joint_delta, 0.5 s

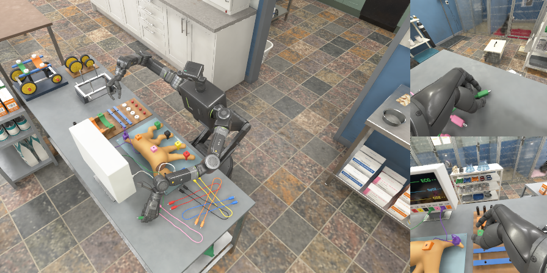R joints 145 80 -100 112 -83 65 -110, 503 -303 253, 23 63 -74, 94 -34 0, 9, tips 14 30 124, 15 64 126, 6 43 74, -10 40 66, -21 39 60. L joints 88 33 -61 54 41 -63 81, 791 343 15, 37 -29 -88, -62 -78 0, 10, tips 15 -29 124, 15 -65 125, 6 -44 74, -10 -40 66, -21 -39 60. Torso joints 151. Base. Camera 1030 993 1446, -47 -45 -76, -73 68 5

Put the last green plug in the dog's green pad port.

Rt500500500i499500500m500500500r500500500l501500499 L500500500500499500501491t499494500i501506500m500500500r500500500l500500500 B500500500
